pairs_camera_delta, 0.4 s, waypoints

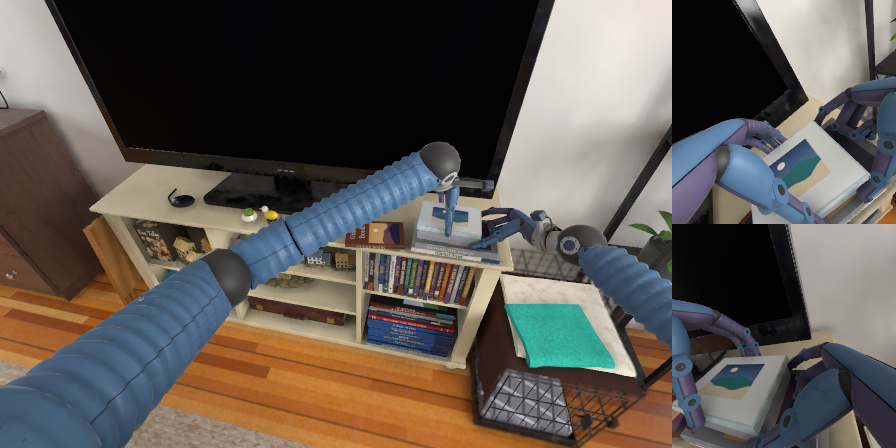R 362 18 883, -80 22 56, 33 -62 71, 66, tips 15 -15 142, 15 98 142, 7 35 70, -9 33 61. L 294 -19 878, 20 78 59, -31 63 -71, 107, tips 15 18 142, 23 -104 142, 6 -104 142, -11 -104 137. Camera 651, -4 -76 -65

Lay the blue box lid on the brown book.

R: position x=+0 y=+2 z=+1 rotation rx=+0.0 ry=-0.1 rz=+0.0 grip=-15 thumb thumb_x=+0 thumb_y=+9 thumb_z=+2 index index_x=+0 index_y=-10 index_z=+1 middle middle_x=+0 middle_y=+1 middle_z=-3 ring ring_x=+0 ring_y=+3 ring_z=-4 | L: position x=+0 y=-4 z=-3 rotation rx=+0.2 ry=+0.1 rz=+0.0 grip=-15 thumb thumb_x=-1 thumb_y=-14 thumb_z=+3 index index_x=+0 index_y=+8 index_z=+1 middle middle_x=+0 middle_y=+5 middle_z=+0 ring ring_x=+0 ring_y=+3 ring_z=+0
